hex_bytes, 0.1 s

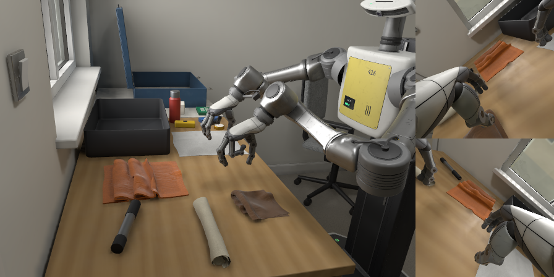R 62 438 1174, 0 100 0, -96 0 -28, 59, tips 12 14 135, 26 88 135, 7 88 135, -11 43 71. L 112 439 957, 0 100 0, 99 0 17, 59, tips 12 -13 134, 26 -88 135, 7 -88 135, -11 -43 72. Base. Camera 551, 2 36 93, 100 -5 0

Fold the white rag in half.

8008008008008008006EA8008008008008008008008008008008008008008008008008008006F58008008008008008008008008008008008007F87367FF
